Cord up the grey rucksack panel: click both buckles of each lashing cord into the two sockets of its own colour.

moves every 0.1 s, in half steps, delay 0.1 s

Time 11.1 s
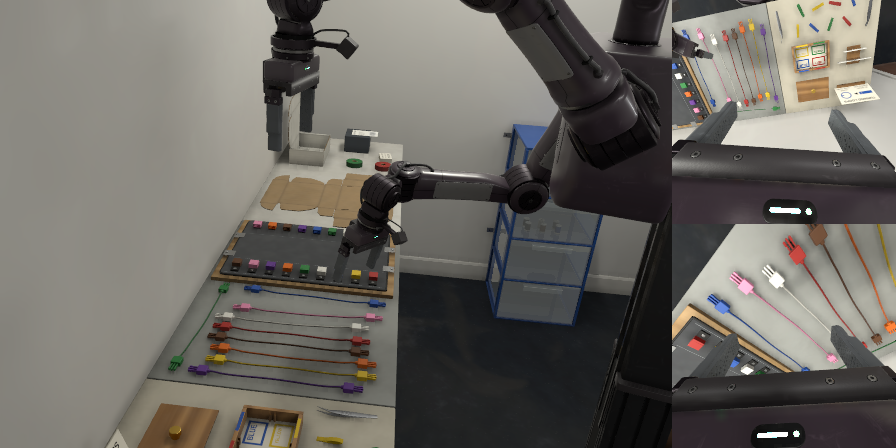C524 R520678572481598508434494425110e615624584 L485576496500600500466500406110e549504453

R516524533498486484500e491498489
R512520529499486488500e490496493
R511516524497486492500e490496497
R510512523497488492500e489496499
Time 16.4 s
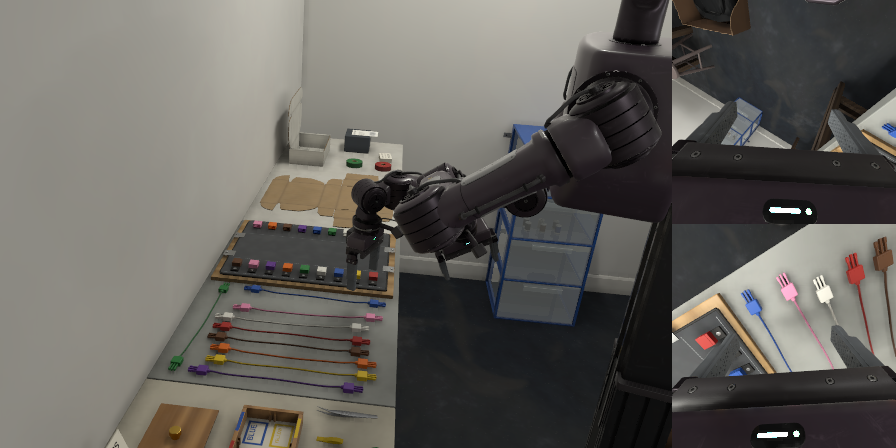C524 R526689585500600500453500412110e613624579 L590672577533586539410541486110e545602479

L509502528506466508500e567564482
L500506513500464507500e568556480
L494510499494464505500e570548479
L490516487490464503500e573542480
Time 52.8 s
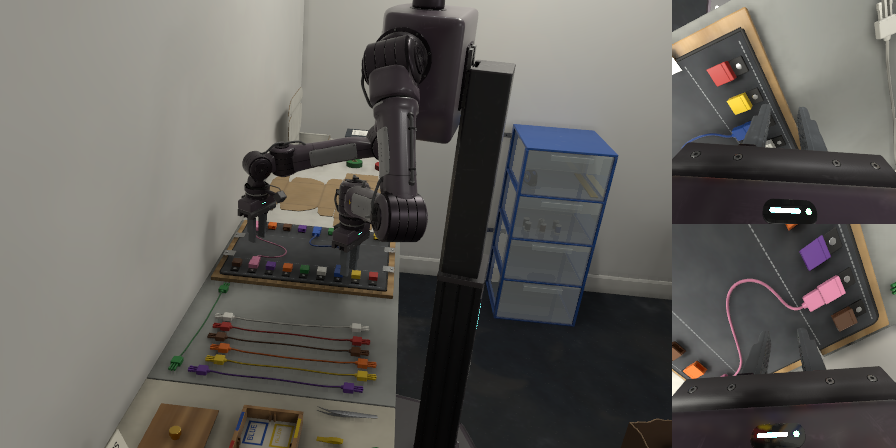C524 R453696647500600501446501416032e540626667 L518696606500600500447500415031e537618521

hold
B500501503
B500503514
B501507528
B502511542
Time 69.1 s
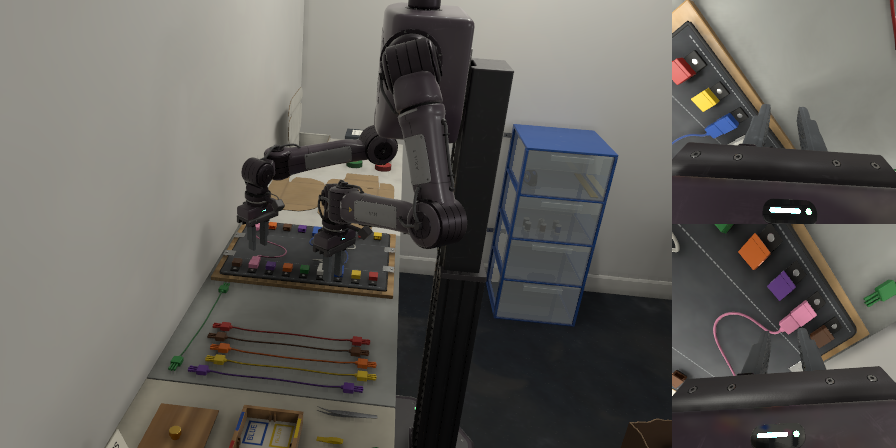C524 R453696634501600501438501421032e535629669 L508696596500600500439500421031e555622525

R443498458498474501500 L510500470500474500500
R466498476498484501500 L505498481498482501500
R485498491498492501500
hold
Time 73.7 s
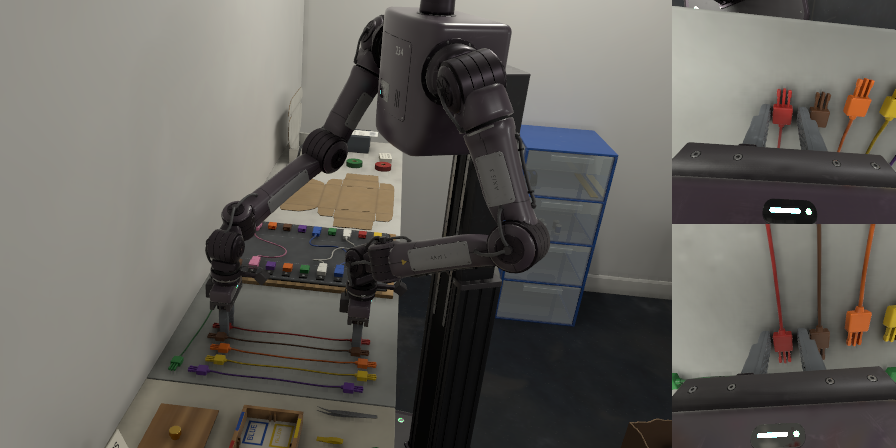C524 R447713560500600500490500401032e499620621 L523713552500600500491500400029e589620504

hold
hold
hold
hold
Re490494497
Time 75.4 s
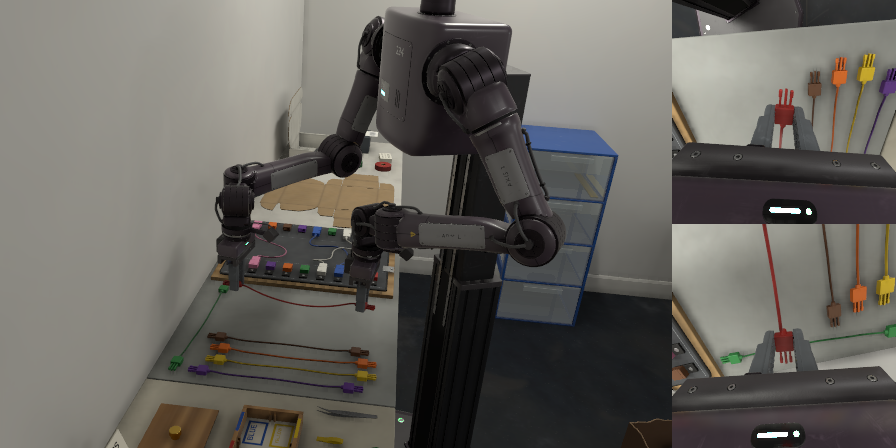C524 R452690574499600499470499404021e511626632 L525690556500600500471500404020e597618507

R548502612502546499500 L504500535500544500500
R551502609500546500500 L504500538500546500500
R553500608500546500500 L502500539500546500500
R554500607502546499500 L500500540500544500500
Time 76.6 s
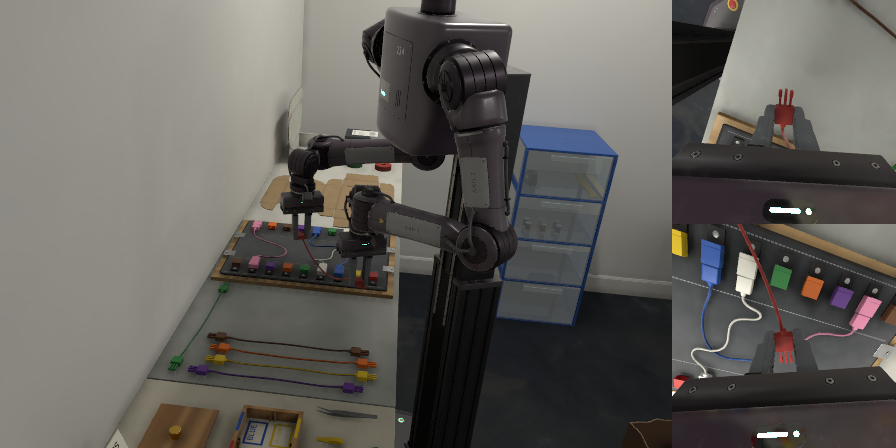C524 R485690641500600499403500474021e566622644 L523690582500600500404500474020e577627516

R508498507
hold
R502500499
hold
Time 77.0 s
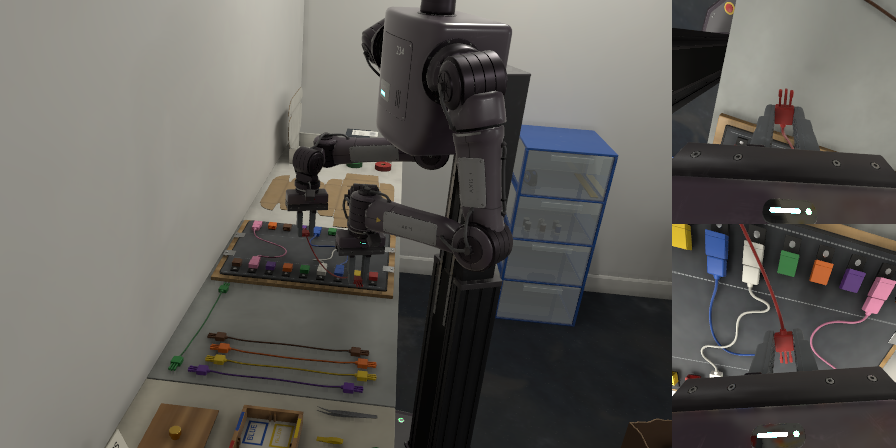C524 R487690644500600499402500478021e568621642 L522690583500600500402500479020e576627517

hold
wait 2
R502500496
hold
R503498500
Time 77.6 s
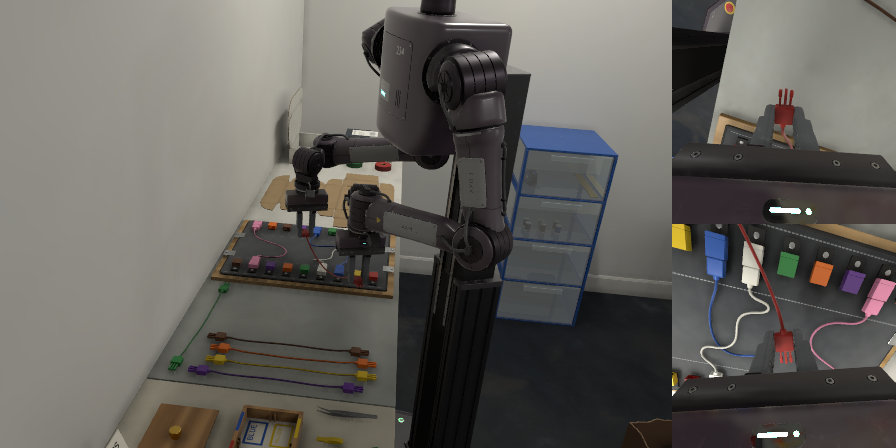C524 R487690644500600499402500478021e568621643 L523690583500600500402500479020e576627517

hold
hold
B497497493
B490491479
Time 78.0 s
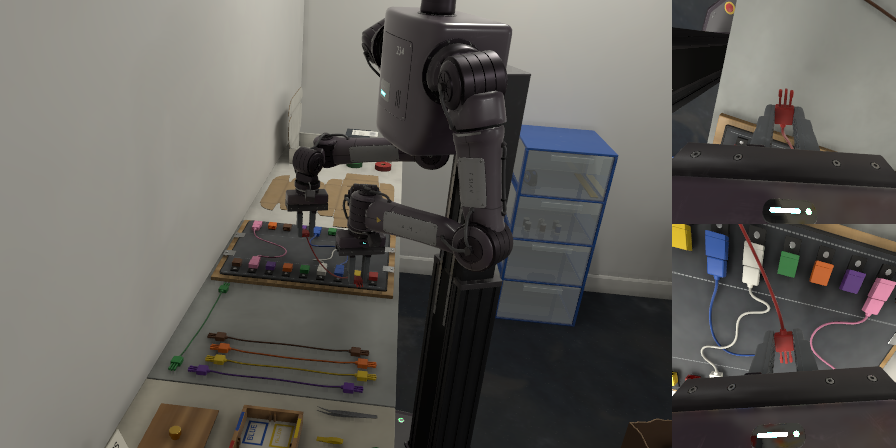C524 R488690644500600499402500478021e568621643 L523690583500600500402500479020e576627517

L502498503 B482483462
B475477448
B470473440
B468472438
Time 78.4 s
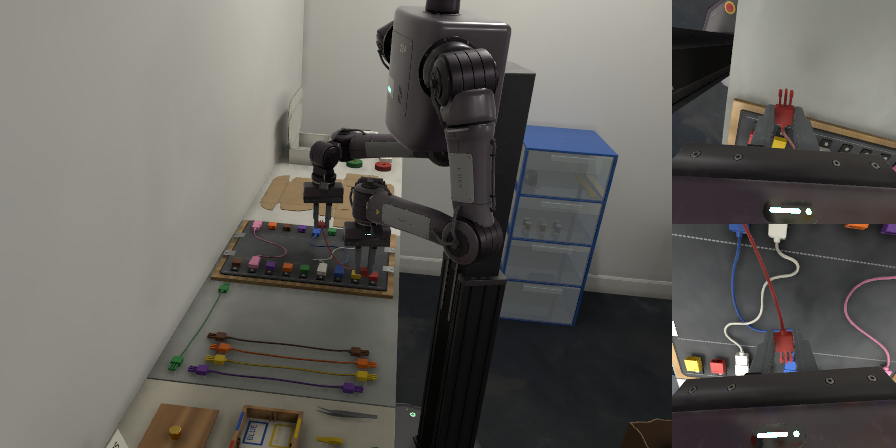C524 R501690663500600500400500491021e579620650 L528690598500600500400500491020e574627524

B471474441
B476479450
B483485464
B491493481
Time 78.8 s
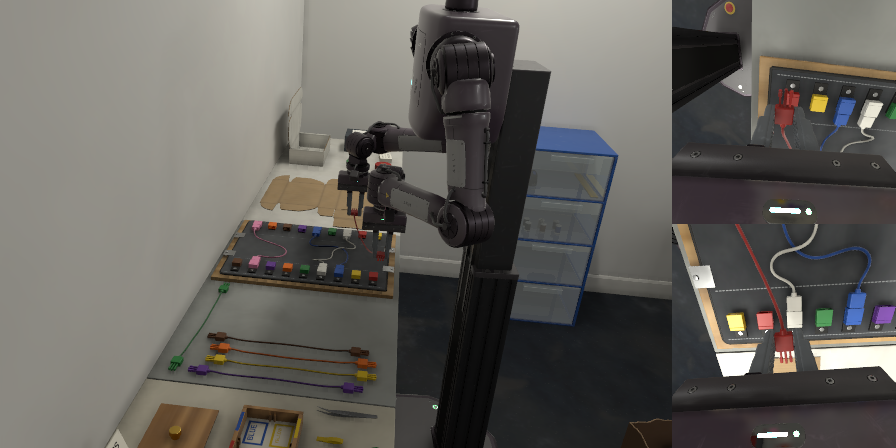C524 R524690687500600499400500508021e599621661 L540690619499600499400499508020e571627538

hold
R495500496502502499500
hold
hold
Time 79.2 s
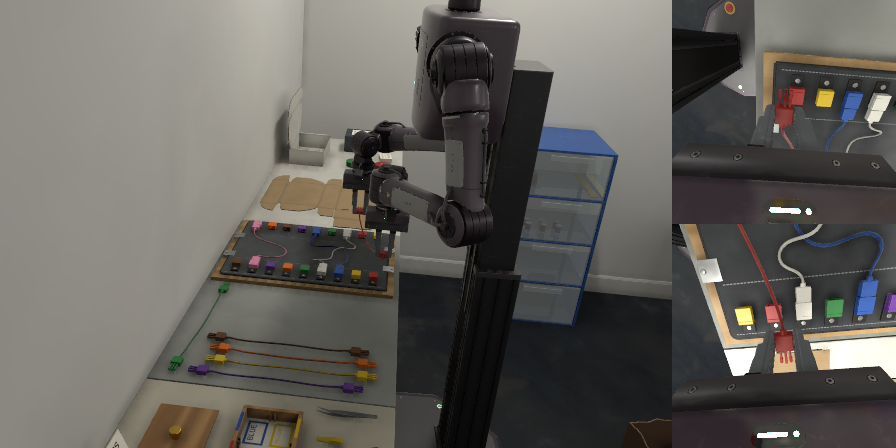C524 R526690688500600500401500510021e603621662 L541690619500600500401500510020e571627540

R505500504
hold
hold
hold
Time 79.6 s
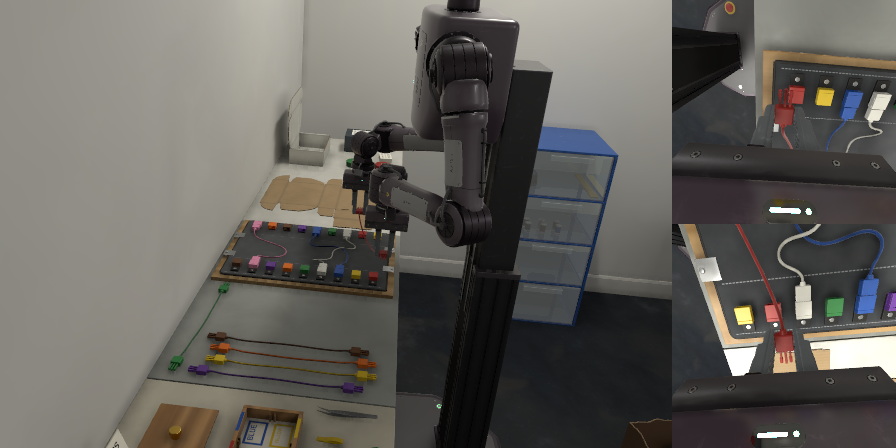C524 R527690688500600500401500510021e603621662 L541690620500600500401500510020e571627540

hold
hold
hold
R503500498 L501500502
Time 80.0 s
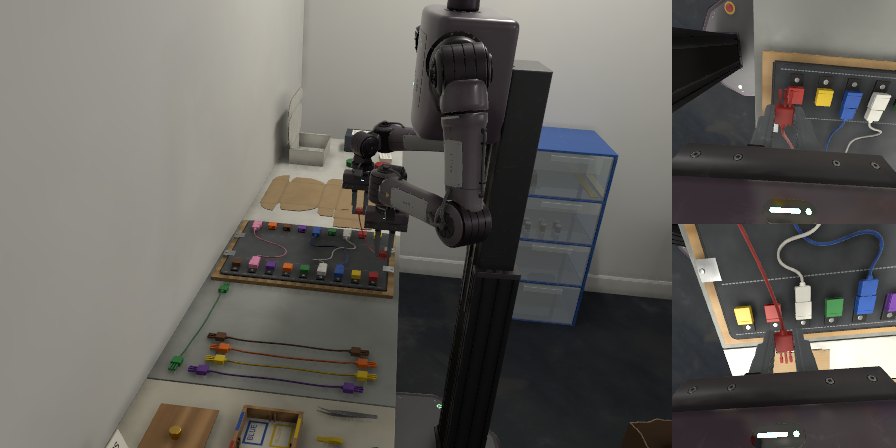C524 R526690688500600500401500510021e603621662 L541690620500600500401500510020e571627540

R503510485 L499510511
R506522468 L495524524
R507540444 L489544544
R510556427 L485558559
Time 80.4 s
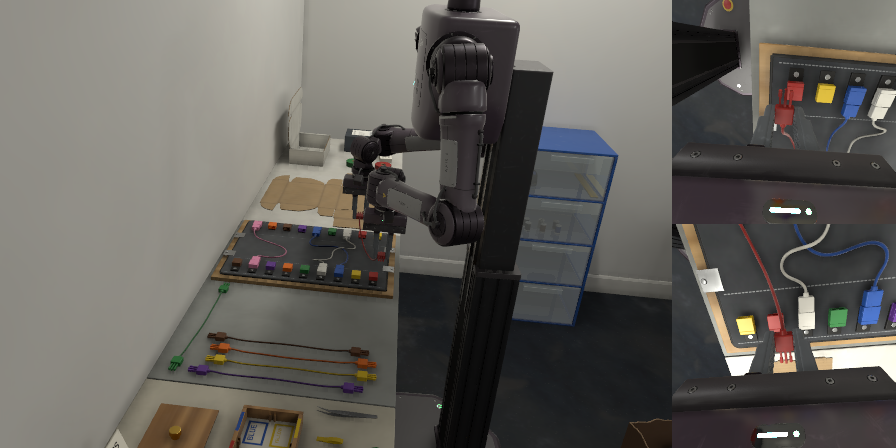C524 R527694683500600500401500511021e607619669 L540694624500600500401500510020e568628542

R512558437 L486558551
R510550460500498503500 L493550533
R506534478 L498534514
R504518492 L503518500
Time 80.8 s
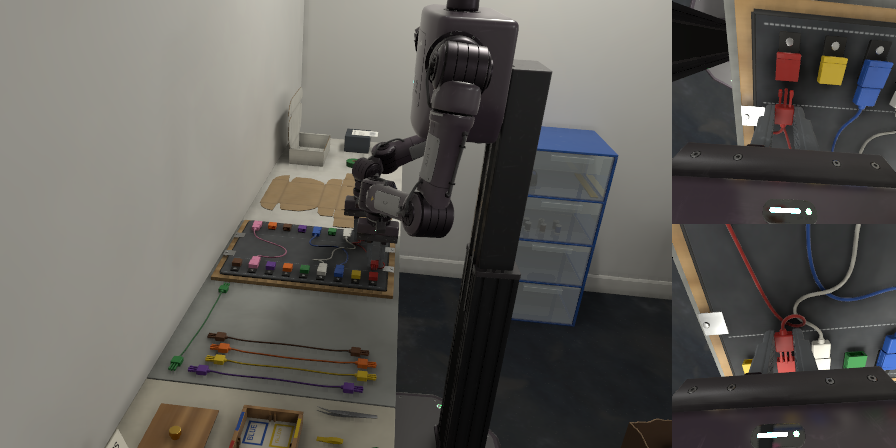C524 R529706672500600500400500510021e608615690 L537706634500600499401500510020e555629551

R502506496 L505506496
hold
L500500500
L500500500
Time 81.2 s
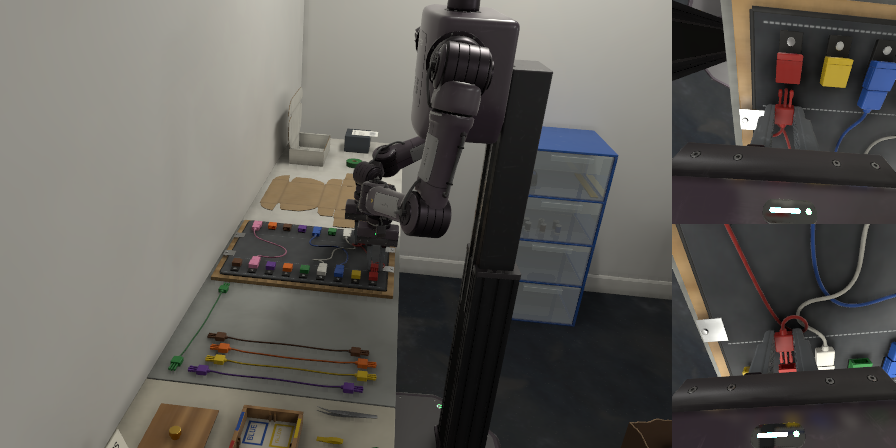C524 R529707672499600500400499510021e607615692 L537708633500600500401500510020e553629551

hold
hold
L502498496
R502498496
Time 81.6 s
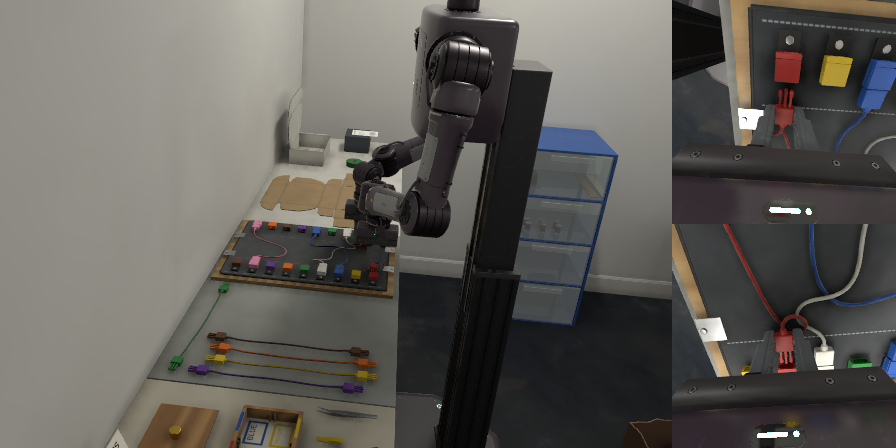C524 R529707672499600500400499510021e607615692 L537708634500600500401500510020e553629551

L502498496
hold
hold
R500498500502500499500 L502500499502498499500
R501498502502502499500 L501498494
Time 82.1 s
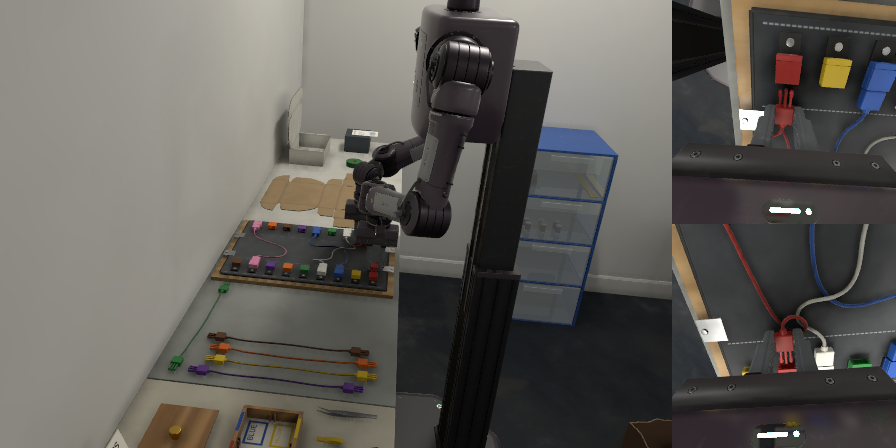C524 R529707671499600500400500510021e607615692 L537707633500600500401500510020e553629551

R503500510 L501498484
R505500519e502498499 L502500476
R505498526e502498499 L501500472
R505498529e502500496 L498500468
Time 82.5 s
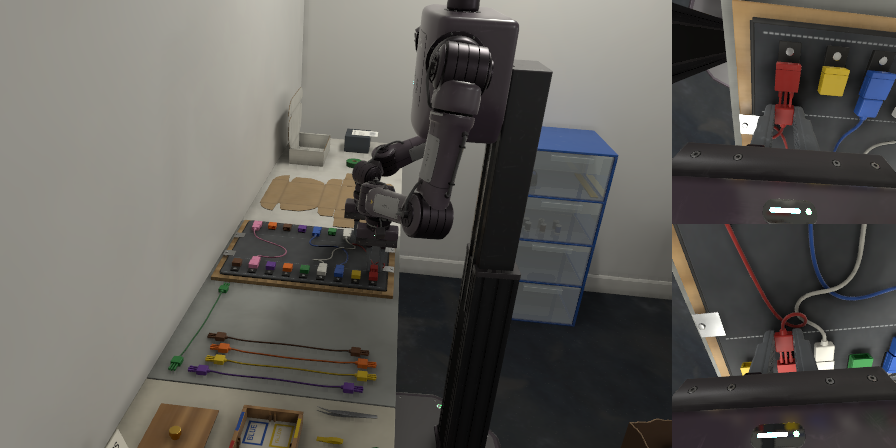C524 R529707674500600500401500510021e607615691 L537707630500600500400500509020e554629548

R505498529e504500495 L498500461
R505498526e502500496 L498498468
R504498532e501498502 L499500466
R505500536e498498507 L499500463
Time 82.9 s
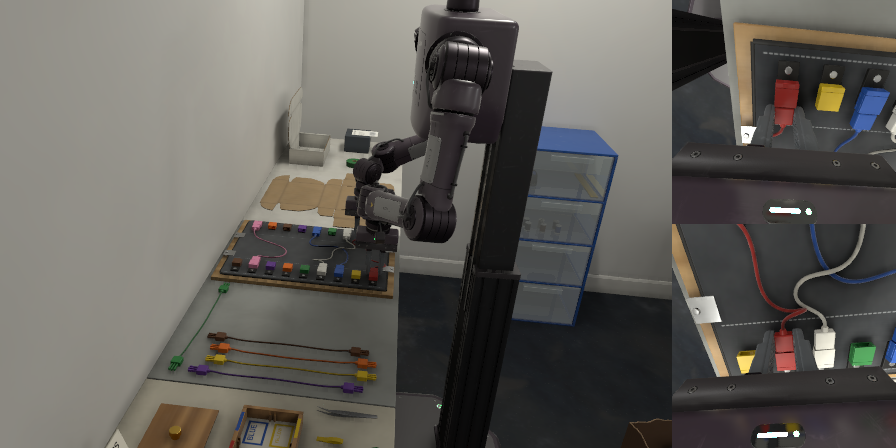C524 R529707678500600498400500509021e608615690 L536707627501600504400500509021e555628543

R505500536e497496512 L498500461
Re497496512 L499500463
R504500525 L499500473
R504498515 L499500483
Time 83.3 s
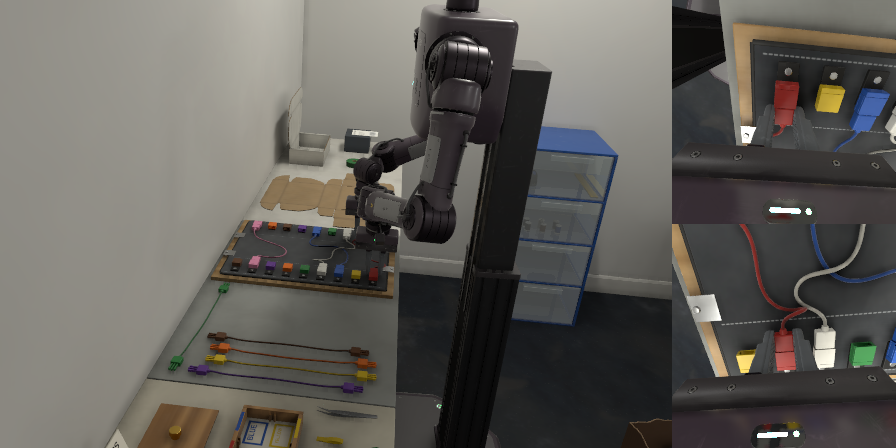C524 R529707678499600496400500509021e608615689 L536707627501600505400500509020e554628542

R502498503 L501498494
R501498494 L502498503
R502498493 L502498506
R501498492
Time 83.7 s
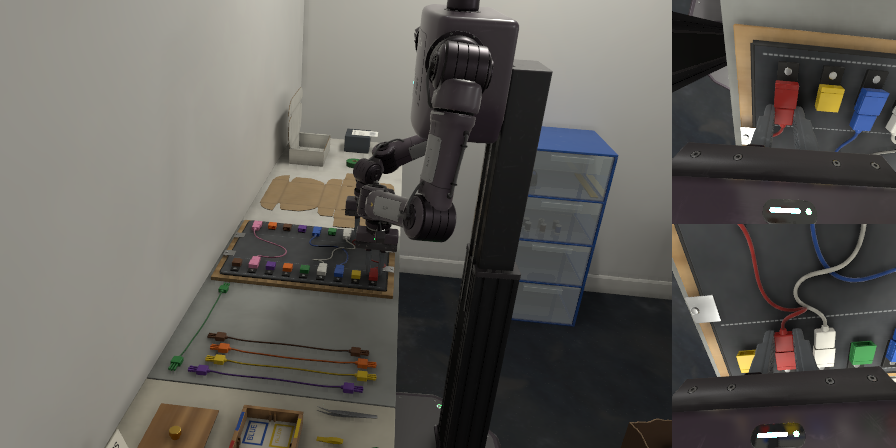C524 R529707678500600500401500510021e608615690 L536708627500600501400500510020e555628544

hold
hold
R502498496 L502498503
R502498499502500499511 L502498499498500501511
hold
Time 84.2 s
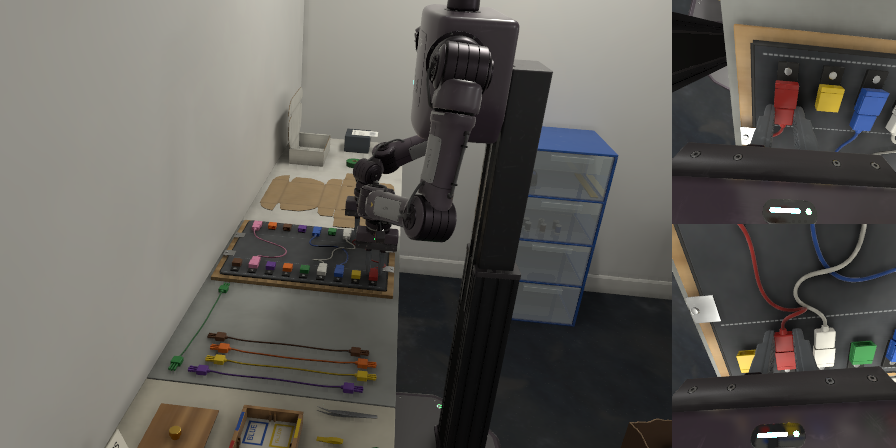C524 R529707678500600500401500510021e608615690 L536708627500600501400500509020e555628544

hold
hold
hold
hold
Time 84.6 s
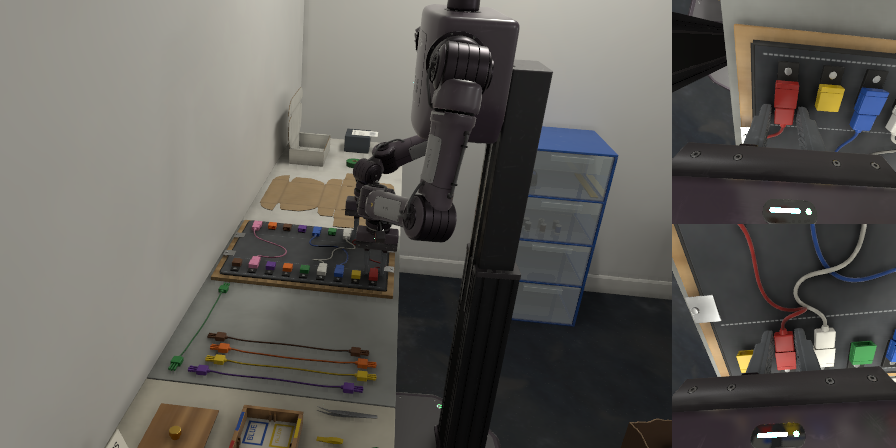C524 R529707678500600500401500510031e608615690 L536707627500600501400500510031e555628544

R502496499 L502496499
R502478499500500500500 L502478499500500500500
R500456497 L502458496
R493448490500496500500e504506466 L501450492500494500500
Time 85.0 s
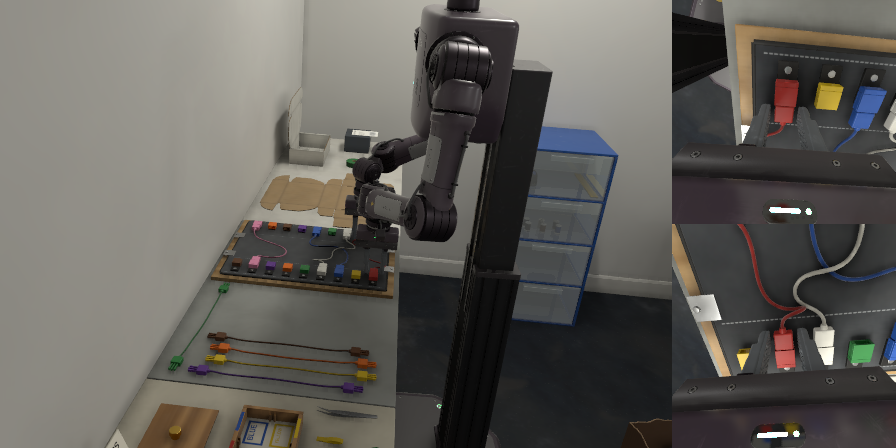C524 R529705678500600500401500510032e608615689 L536705627500600500400500509031e556628545

R479452479500488500500 L499452483500488500500
R451470459500476500500 L496470468500476500500
R426490440500464500500 L490492455500464500500
R411500430502458499500 L487500447500458500500
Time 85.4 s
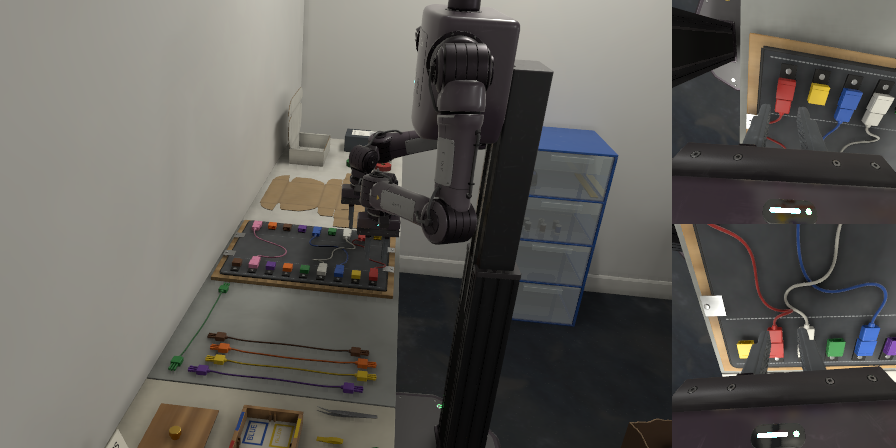C524 R524696673500600500400500500032e606619682 L536696623500600501400500499031e565628543

R404500425502454499500 L486500443500456500500
R403498423500452500500 L488500441500454500500
R405498422498454501500 L490500442500452500500
R406498424498454501500 L492500443500452500500
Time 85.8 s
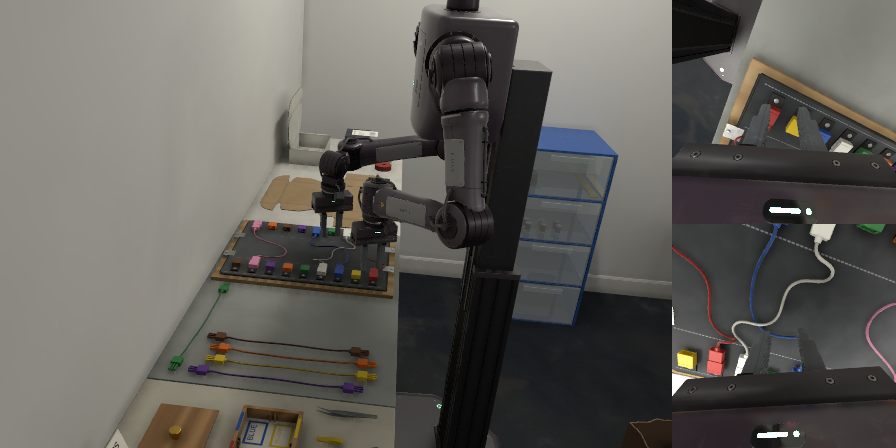C524 R502696657501600501406501466032e584628680 L533696611500600501406501466031e572626534

R406498424500452500500 L490500445500454500500
R404500425500454500500e372494478 L489500443498454501500
R404500425498454501500e370482479 L489500443498454501500
R408498430498456501500 L489500446500456500500
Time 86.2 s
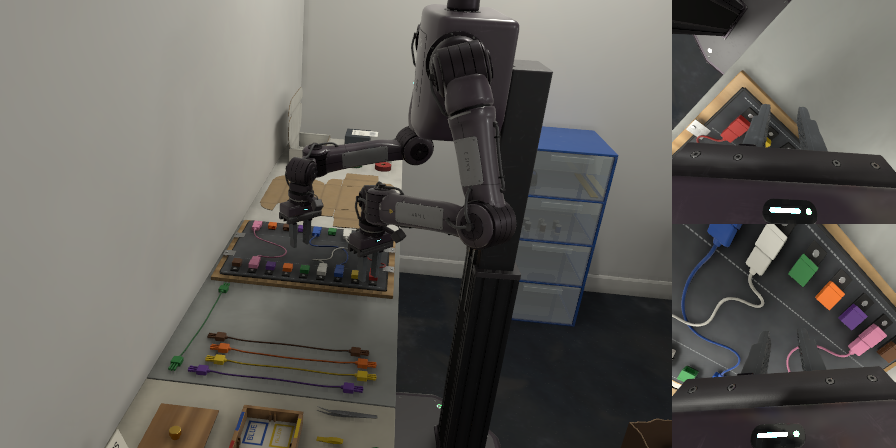C524 R481697640501600501424501435032e557629674 L530696598500600501425501434031e581622528

R416496433497460500500 L492498450500460500500
R438496452498470501500 L495498464500470500500
R464498472498480501500 L499500478500480500500
R486498488 L501500492
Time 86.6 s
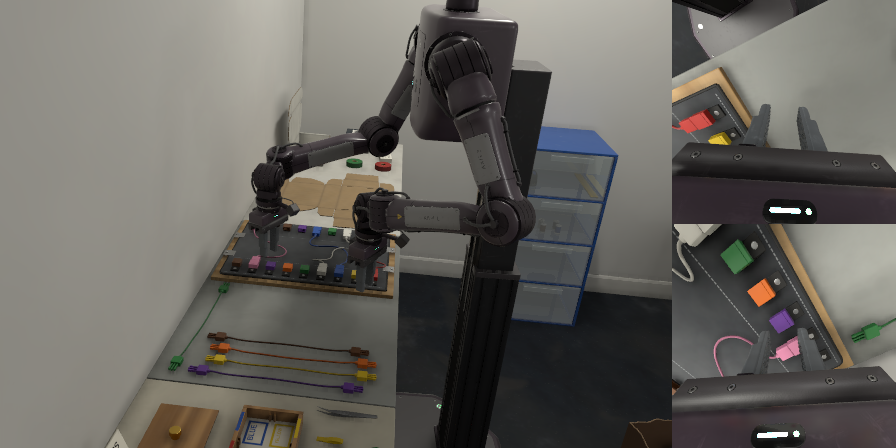C524 R463696626501600501447501415032e534622668 L528696587500600501447501415031e590619528

R497498500 L502498499498498501500
hold
hold
hold
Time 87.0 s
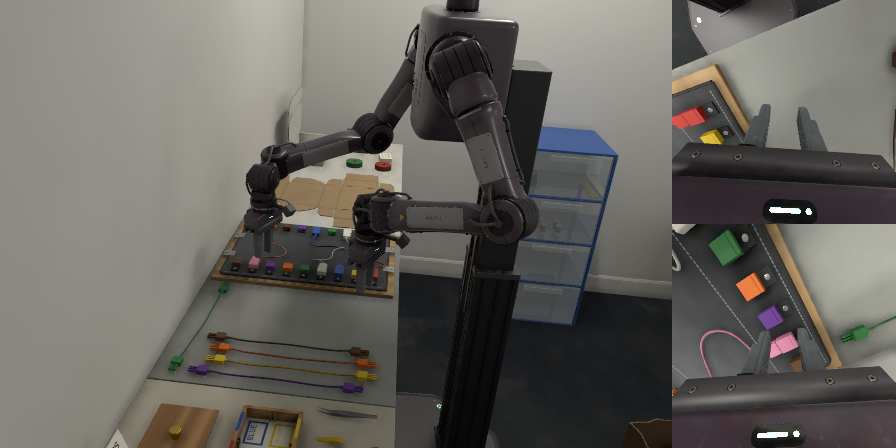C524 R460696625501600500450501413032e531620667 L528696586500600501451501413031e591618528

hold
R504498502 L501500502
L501500504
hold
R502500503
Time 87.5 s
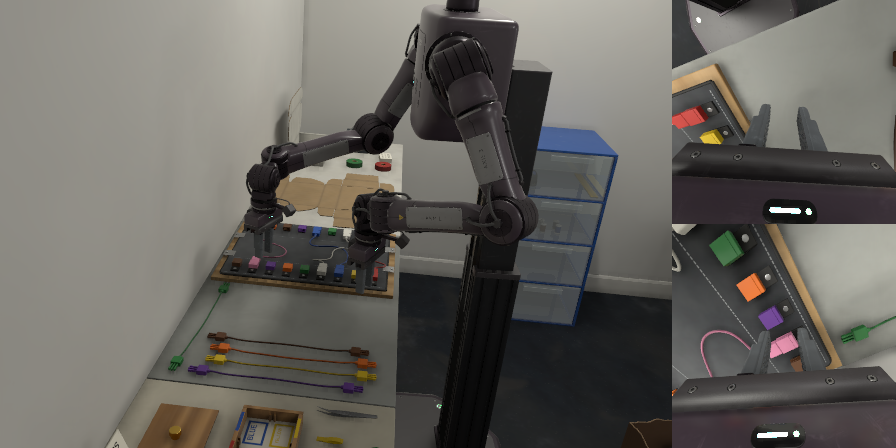C524 R461696625500600500450500413032e531621668 L527696586500600501451501413031e590618528

hold
hold
R503498500 B502501504
B506505515
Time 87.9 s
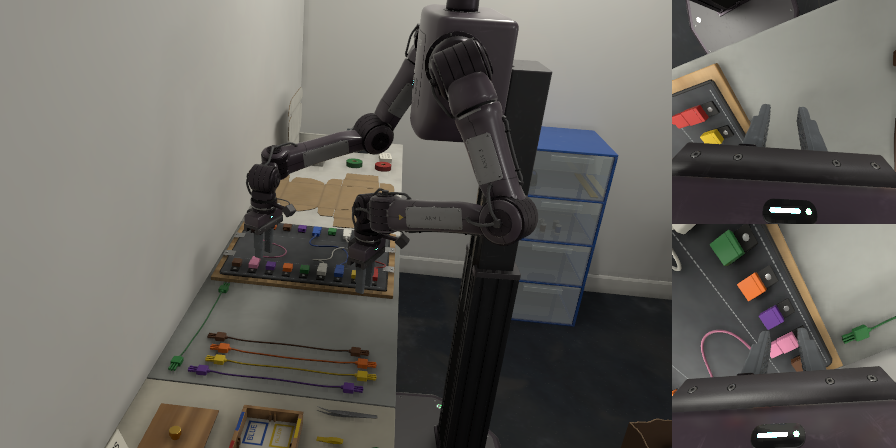C524 R461697625500600500450500413032e531621668 L527696586500600501451501413031e590618528

B512510530
B518515545
B522519557
B525522565
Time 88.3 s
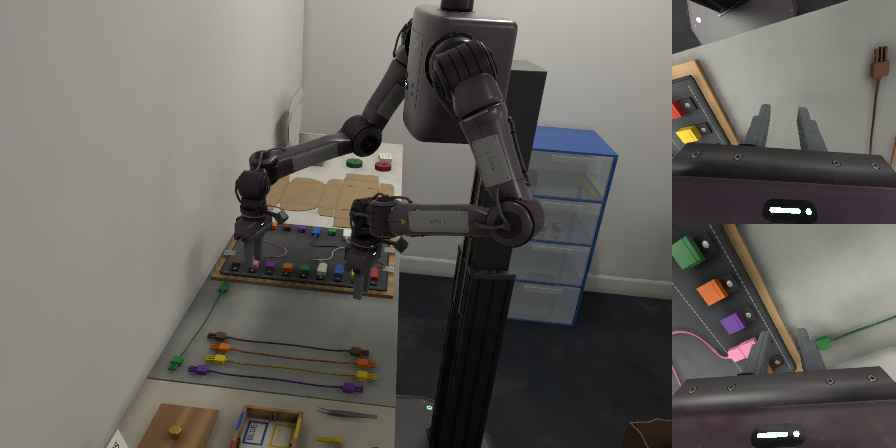C524 R454696608500600500459500409032e522620659 L525696576500600500460500408031e592619525

B526523568
B526523568
B524521563
B521518555
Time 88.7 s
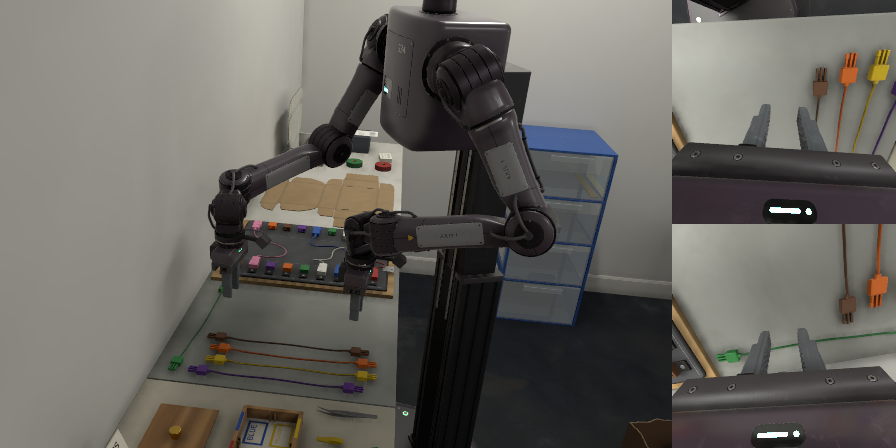C524 R446697570501600500479500402032e503621636 L522697554500600501480501402031e599618519

B516514543
B511509529
B505504513
hold
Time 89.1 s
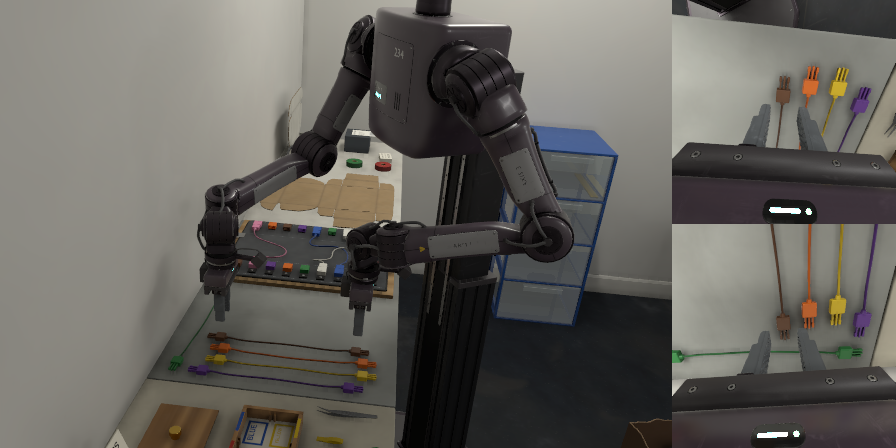C524 R446697548500600501491501400032e493621618 L523697541500600501492501400031e604618515

hold
hold
hold
hold
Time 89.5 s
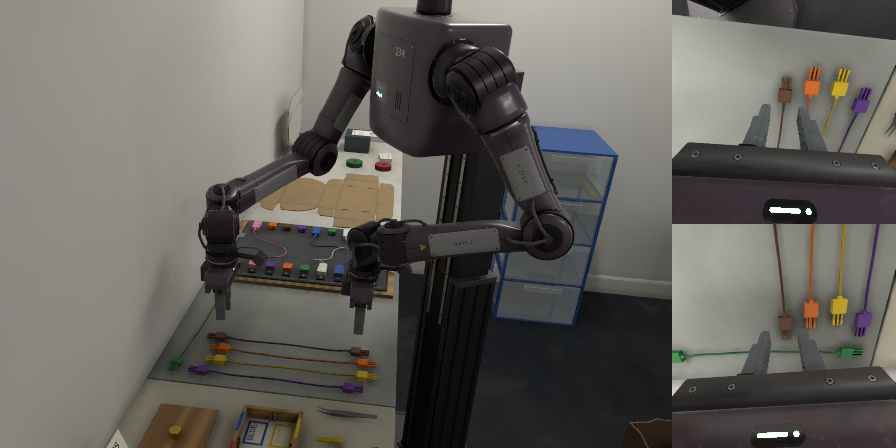C524 R446696550500600500491500400032e493621618 L523696543500600500492500400031e605618515

hold
hold
hold
R501510504 L501512504
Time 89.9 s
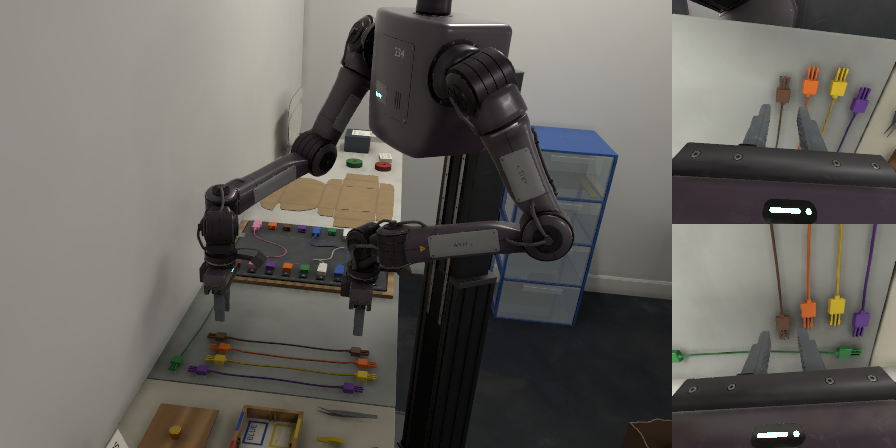C524 R446697549500600500491500400032e492621618 L523696542500600501492501400031e604618516

R499526506 L500528503
R498548504 L497548502
R498560504498502501500 L495560504498502501500
R496554505 L497554502
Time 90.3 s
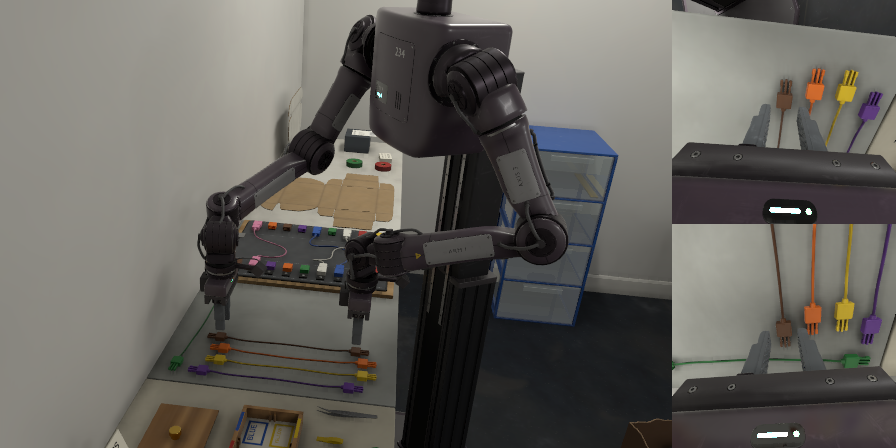C524 R446705549500600500491500400032e491620617 L522705543500600500492500400031e601619512

R498540504 L500540503
R501522502 L502526503
R504512505 L502514503
R502504503
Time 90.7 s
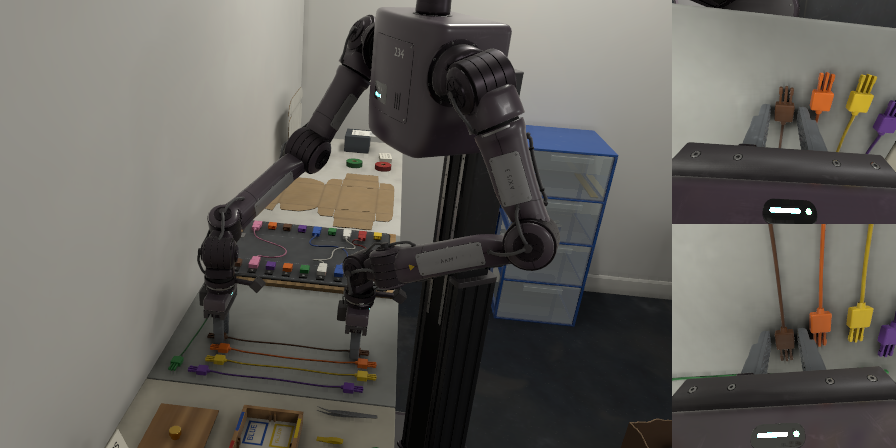C524 R445713550500600500490500401032e489618615 L522713543500600500491500400031e596620509

hold
hold
R501498502500500500468 L501500502500500500468
hold
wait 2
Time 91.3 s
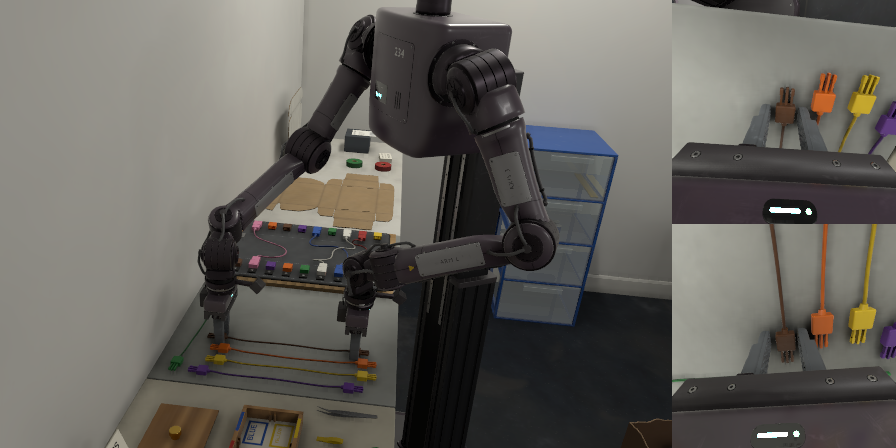C524 R445713550500600500490500401032e489618615 L522713543500600500491500400031e596621509

L501498502
hold
hold
hold
R503478500 L501480502
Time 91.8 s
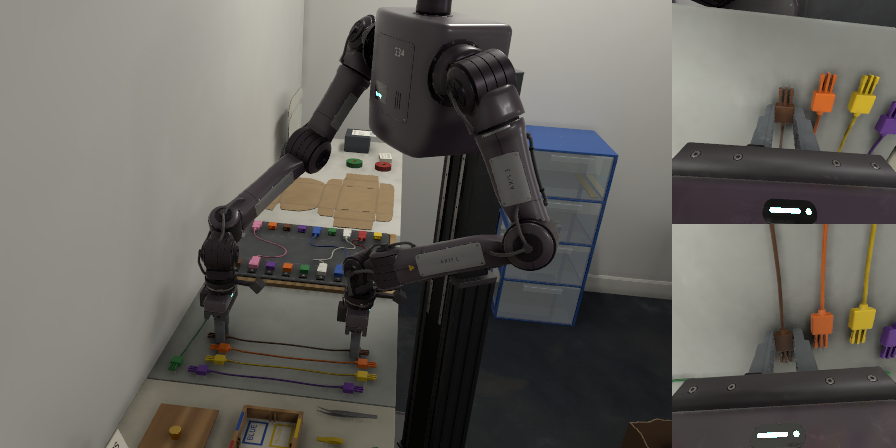C524 R445713550500600500490500401021e489618615 L522713543500600500491500400020e596621509

R501454502 L501456502
R501426512500504500500 L496426498500504500500
R500406526500508500500 L485406491500510500500
R496416554500518500500e537522525 L465414474499520498500
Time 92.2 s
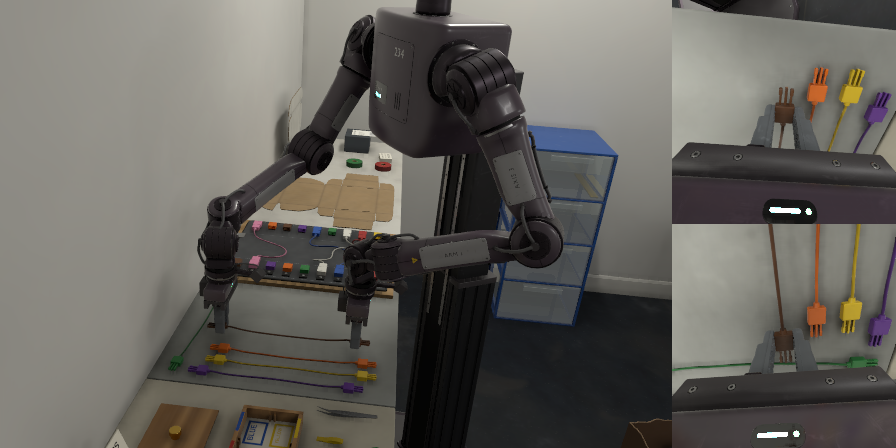C524 R445704550500600500489500401021e491620619 L521704542499600500490500401020e600620511

R491438580500530500500 L445438461499528498500
R490468596502536499500 L424468457499536498500
R497492598502540499500 L410490458497540500500
R507502591502542499500 L401498463498542501500
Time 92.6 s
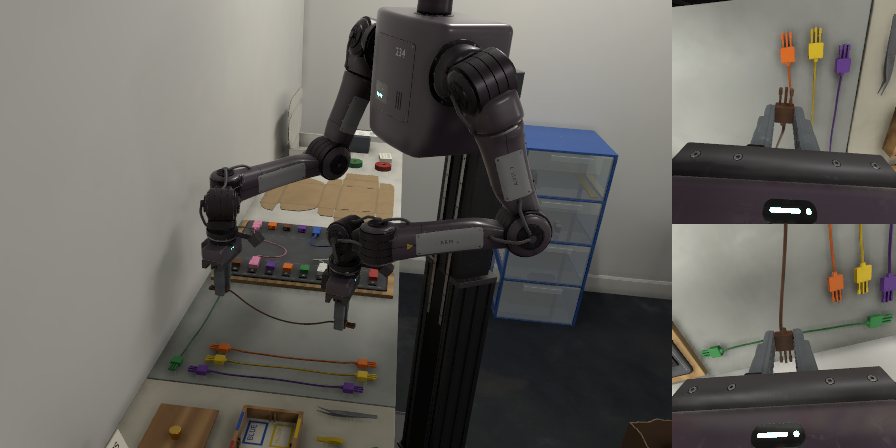C524 R444690566499600499470499405021e502626625 L510690535500600500470500405020e595625531

R513500583500542500500 L396498469500542500500
R522498574500542500500 L389498477500542500500
R530500568500540500500 L384498483500540500500
R535500559502538499500 L381498490498538501500
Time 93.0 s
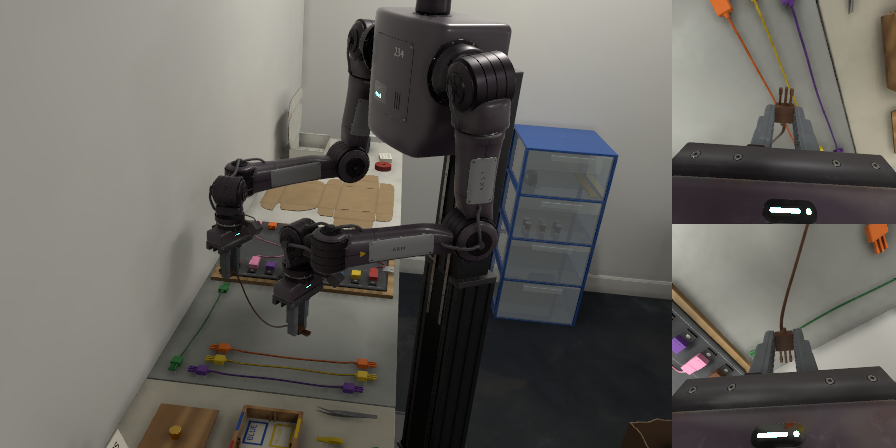C524 R446690584500600499441499419021e516629632 L486690528501600500441501420020e570630532

R536500550502536499500 L386496497500536503500
R530500532500528500500 L415496497501526502500
R521498517501516502500 L447498500501516502500
R512498509 L477498503
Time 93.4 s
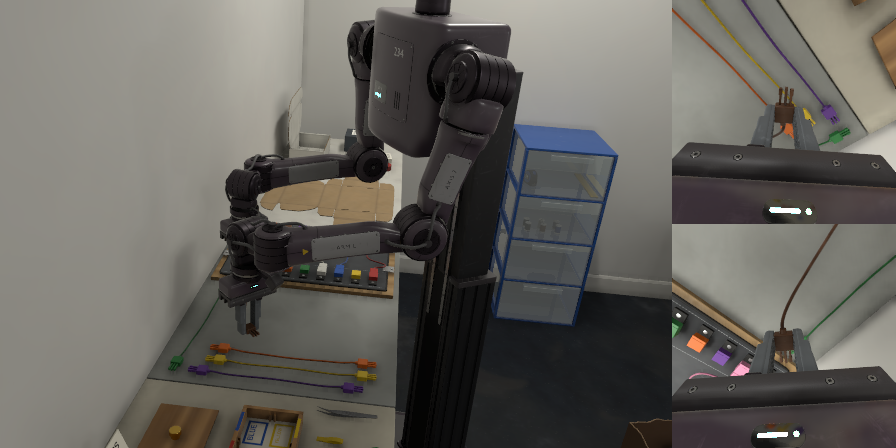C524 R453690595500600499422500438021e527630636 L462690526501600500422501438020e546627525

R507498502500502500500
L503498500
hold
R500500500
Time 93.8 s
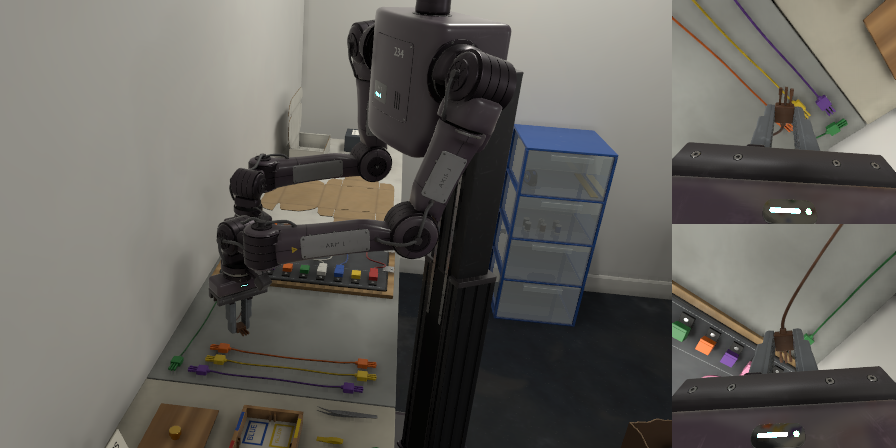C524 R454690596500600500420500440021e529630637 L459690526500600500420500440020e543625524

hold
hold
B500499494
B500497483
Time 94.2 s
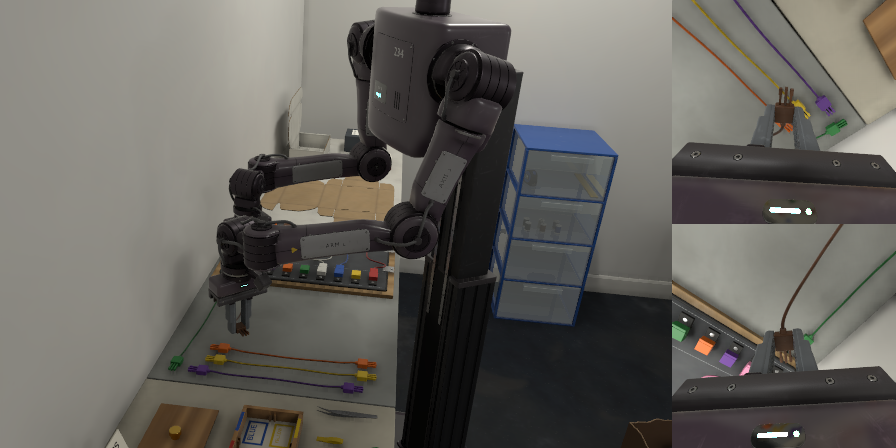C524 R454690596500600500420500440021e529630637 L459690526500600500420500440020e543625524

B499494470
B499492459
B499490449
B499488441
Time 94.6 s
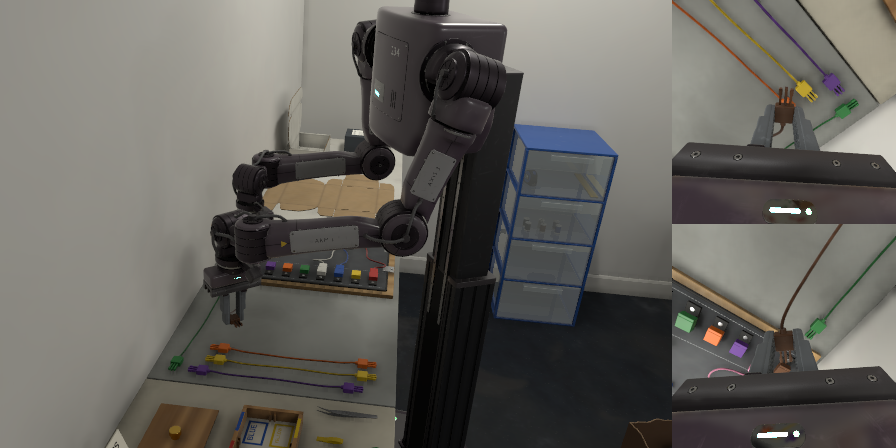C524 R454690607500600500415500447021e532630642 L453690537500600501415500447020e537625528

B499486434
B499486429
B498486426
B498485425
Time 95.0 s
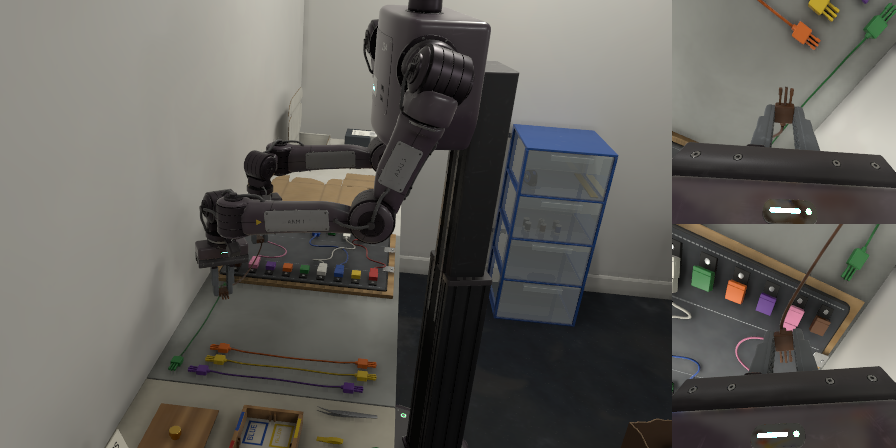C524 R458690634500600500406500465021e541630652 L443690566500600500406500465020e524625540

B498485425
B499486428
B499487433
B499488439
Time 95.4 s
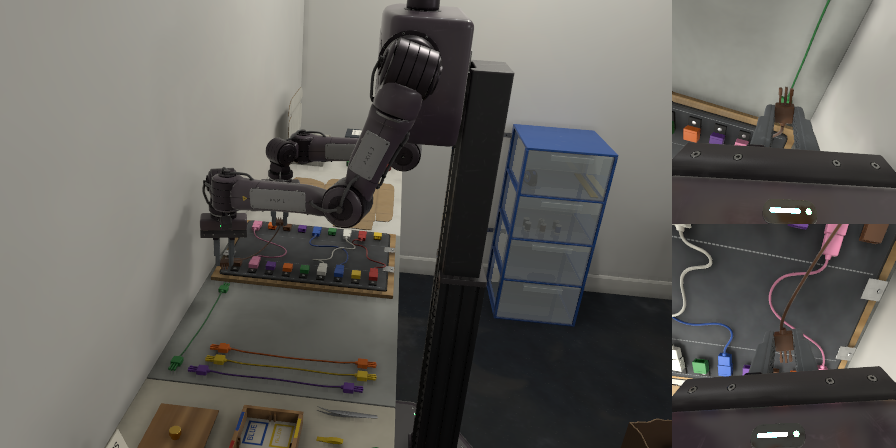C524 R469690663500600500401500487021e555630662 L440690600500600500401500487020e512626556

B499490447
B499492457
B499494468
B499496480
